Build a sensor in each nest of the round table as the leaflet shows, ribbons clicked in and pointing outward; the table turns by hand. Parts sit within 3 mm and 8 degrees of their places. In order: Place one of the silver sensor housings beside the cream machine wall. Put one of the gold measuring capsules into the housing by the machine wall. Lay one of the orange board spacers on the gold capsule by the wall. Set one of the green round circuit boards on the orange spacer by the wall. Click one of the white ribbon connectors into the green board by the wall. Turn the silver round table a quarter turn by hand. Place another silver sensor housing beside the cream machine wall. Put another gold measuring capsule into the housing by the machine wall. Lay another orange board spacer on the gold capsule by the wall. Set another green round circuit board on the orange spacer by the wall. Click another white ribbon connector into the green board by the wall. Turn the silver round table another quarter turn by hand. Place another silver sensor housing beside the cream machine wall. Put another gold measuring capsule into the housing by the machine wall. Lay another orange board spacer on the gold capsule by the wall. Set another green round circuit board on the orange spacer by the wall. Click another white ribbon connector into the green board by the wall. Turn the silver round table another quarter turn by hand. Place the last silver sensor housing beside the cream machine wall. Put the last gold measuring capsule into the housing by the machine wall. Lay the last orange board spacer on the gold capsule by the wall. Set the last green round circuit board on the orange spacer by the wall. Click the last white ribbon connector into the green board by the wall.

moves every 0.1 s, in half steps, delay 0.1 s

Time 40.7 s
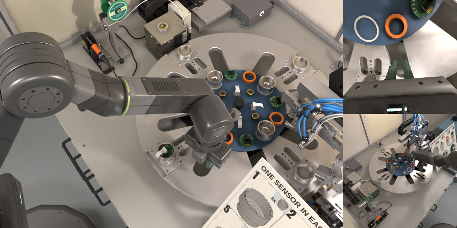C559 R515722341500600500575500434016e443606329

R492502504500502500500
R484500510500506500500
R472498518500510500500
R456498531500514500500
R443498546500518500500
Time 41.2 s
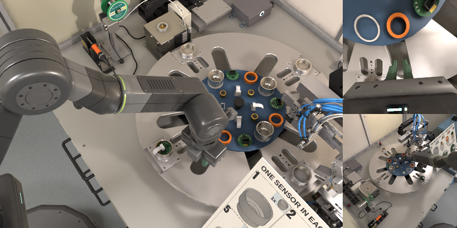C559 R512722344500600500571500430015e442605330

R439498558502522501500
R441498568502526501500
R444498573500526503500
R453498578500526503500
R459498583502526501500
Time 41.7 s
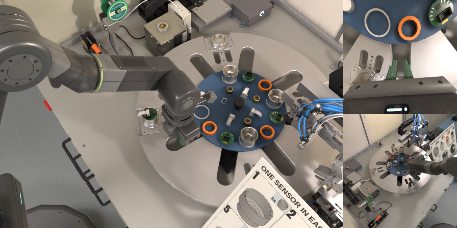C559 R498722361500600500554500416015e433601338

R468498585500526500500
R477500587500526500500
R488500589502526501500
R497500588502524501500
R507498586502524501500
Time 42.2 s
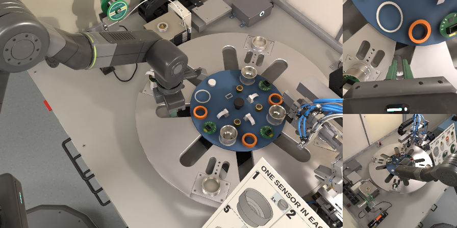C559 R492722384500600499530499405015e429604350

R512498580502522501500
R516498568503520500500
R516500555501518498500
R517498542500514500500
R516498531500510500500
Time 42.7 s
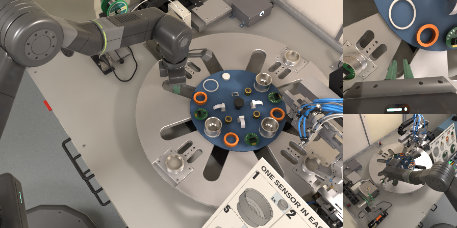C559 R497722405500600499510499401016e430615361

R513498519501508498500
R508498509
R505498504502502501500
hold
R501498498
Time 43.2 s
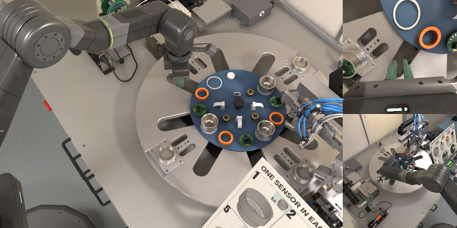C559 R499722408500600500506500400016e431618363

hold
hold
R498476499
R500452497500498500540
R501430493501488498540
R504422483500478500540
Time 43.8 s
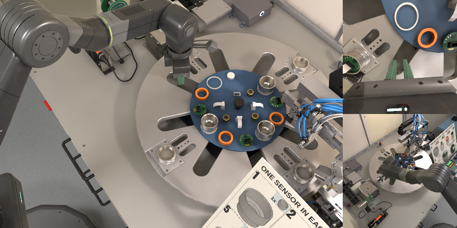C559 R499716408500600500508500400016e430614361

R517434457500474500540
R531456432500474500530
R537478419500474500500
R538492414500472500500
R539498413498472499500
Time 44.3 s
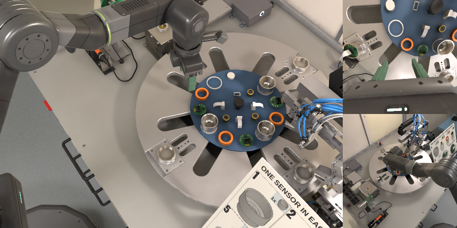C559 R505703395500600500530500405063e431608353

R540498411498474499500
R538500414500476500500
R534500422500476500500
R527506439500480500500
R517512457500486500500
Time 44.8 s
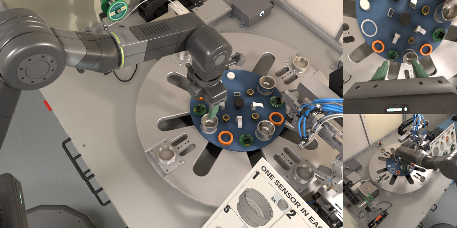C559 R517703371500600500555500416063e438606340

R507508480498492499500
R501502493
hold
hold
R500512500
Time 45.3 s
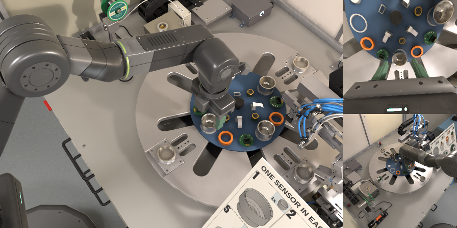C559 R519705367501600500559500419063e439607340

R499526502
R497530500
R498524499
R498516499
R498510499
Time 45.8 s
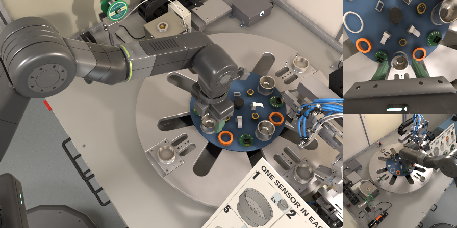C559 R519711367500600500559500419063e441609341

R498504499
hold
R498498499500500500460
R498498499500500500460
R498498499500500500460
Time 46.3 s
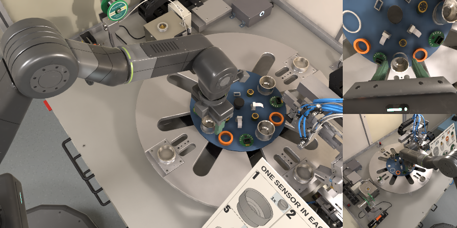C559 R519713367500600500559500419063e441610341

R498498499500500500460
R498498499500500500490
R498498499500500500490
R498494499500500500490
R497476497
R491456492
R465452473
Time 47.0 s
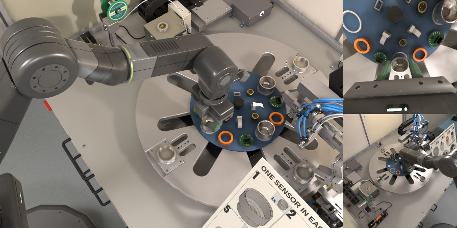C559 R519711367500600500559500419046e441609341

R436460455
R420474444
R413490438
R413500438
R421504442
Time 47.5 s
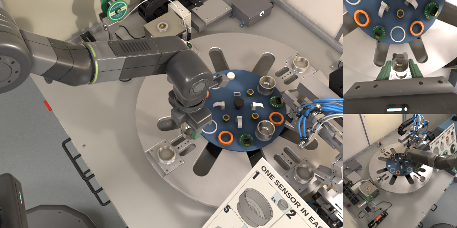C559 R502703355501600500559500419046e428593332

R442516457
R466526475
R485518490
hold
hold
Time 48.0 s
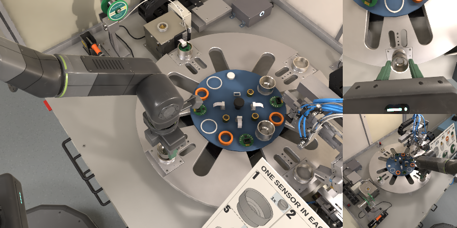C559 R489708346500600500559500419046e422588328

R498498499
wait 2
R498500499
R497504500
R497506500502502501500
R498508499
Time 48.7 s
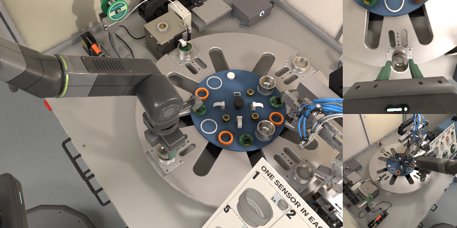C559 R489708346500600500559500419046e422588328

R498508499500500500500
R498510499
R498510499
R498508499
R497506500
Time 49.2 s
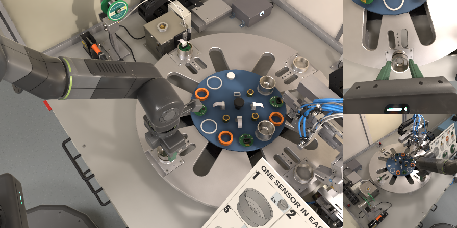C559 R489712346500600500558500419046e424589328

R497504500
R500504500500500500511
hold
R498500499
hold
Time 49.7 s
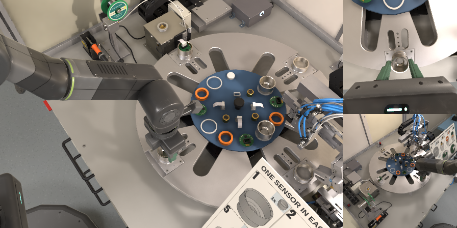C559 R489713346500600500558500419046e425590329

hold
hold
hold
hold
R502474501
R511450506501500498476
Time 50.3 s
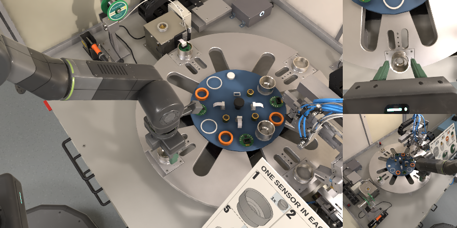C559 R489711346500600500558500419057e424589329

R536450522
R565466541
R581486552
R587496554
R587498554
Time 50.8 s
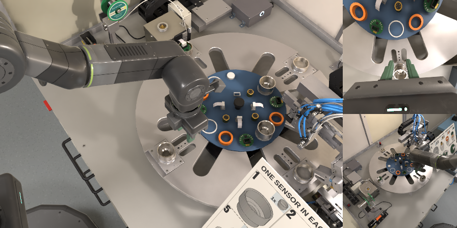C559 R507704357500600500558500419033e431597333

R586498553
R584500552
R578504550
R557516537
R536524522
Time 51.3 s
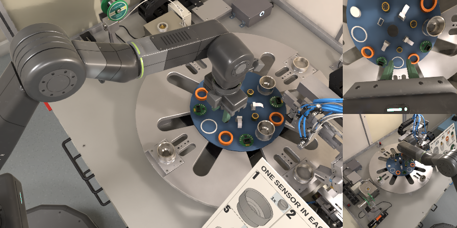C559 R529705371500600500558500419033e446616342

R515516510
hold
R498498499
hold
R498502499
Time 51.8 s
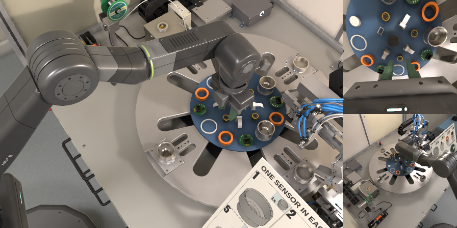C559 R531708372500600500558500419033e447619343

R498512499
R498524499
R498528499
R498524499
R498516499
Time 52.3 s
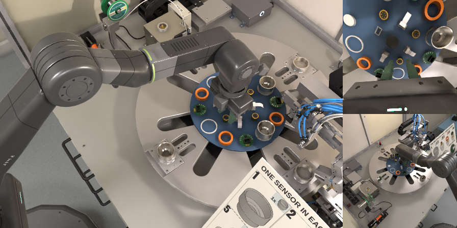C559 R531714372500600500558500419033e449622344

R498508499
R498502499
hold
R498498499500500500467
hold
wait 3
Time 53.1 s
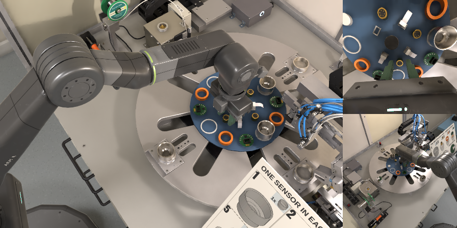C559 R531715372500600500558500419033e449622344

hold
R498494499
R498478499
R495460496
R482444487
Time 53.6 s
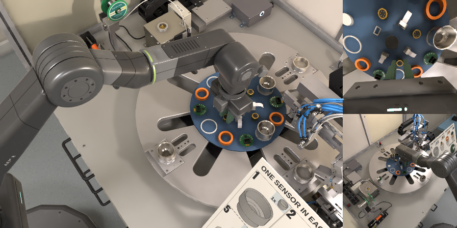C559 R531712372500600500558500419018e448620343

R464440478
R441456464
R425480453
R419494448
R417498447
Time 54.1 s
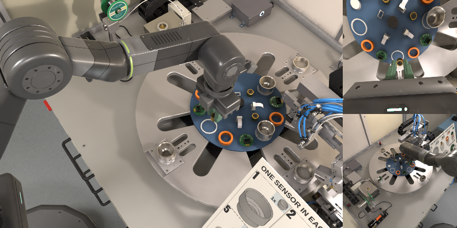C559 R519702365501600501558500419018e438605338

R417498447
R417498449
R422500450
R429504454
R447512467
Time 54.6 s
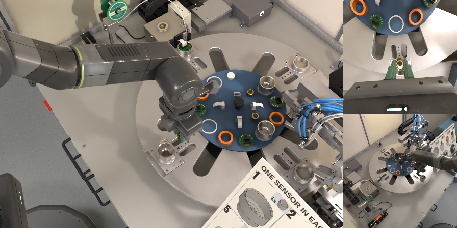C559 R495702349501600501558500419018e422588328

R467518480
R484512492
hold
R498498499
hold
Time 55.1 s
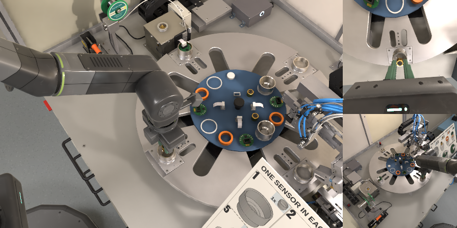C559 R489705346500600500558500419018e420587327

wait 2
R498500499
R497504500
R497508500
R498508499
R498508499
R498510499
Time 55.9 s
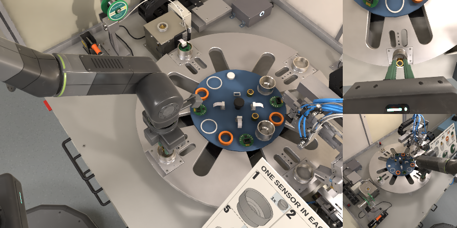C559 R489707346500600500558500419018e421587327

R498510499
R498508499
R498506499
R498504499500500500512
hold
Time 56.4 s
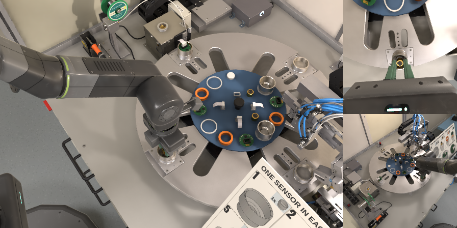C559 R489709346500600500558500419018e423588328

hold
hold
hold
hold
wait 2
R504478511
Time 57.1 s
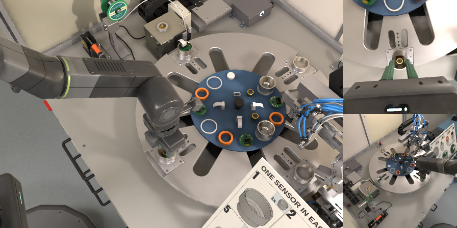C559 R489710346500600500558500419030e423588328

R512460526500500500524
R528466554
R542484581
R549496595
R550498596
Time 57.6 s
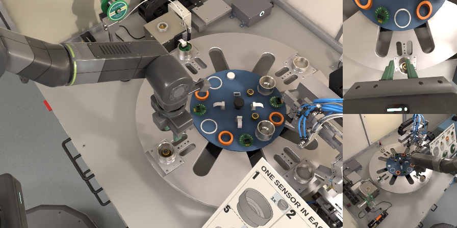C559 R497704360500600500558500419036e426593336

R550498593
R550500593
R548500592
R545504587
R534516565
